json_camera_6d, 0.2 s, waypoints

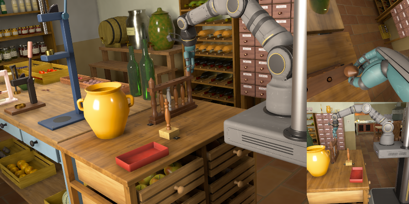R 158 -142 1510, -3 100 -8, 34 8 94, 16, tips 11 25 104, 17 59 105, 3 50 106. Base. Camera 506, -10 -95 -30
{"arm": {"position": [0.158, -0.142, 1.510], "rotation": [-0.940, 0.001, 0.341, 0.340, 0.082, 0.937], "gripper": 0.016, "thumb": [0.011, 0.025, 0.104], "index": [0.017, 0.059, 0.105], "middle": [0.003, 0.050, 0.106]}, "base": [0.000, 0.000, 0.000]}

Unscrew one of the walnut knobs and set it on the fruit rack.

{"arm": {"position": [0.151, -0.141, 1.510], "rotation": [-0.957, 0.169, -0.236, -0.216, 0.129, 0.968], "gripper": 0.002, "thumb": [0.015, 0.041, 0.098], "index": [0.017, 0.044, 0.100], "middle": [0.004, 0.041, 0.102]}, "base": [0.000, 0.000, 0.001]}
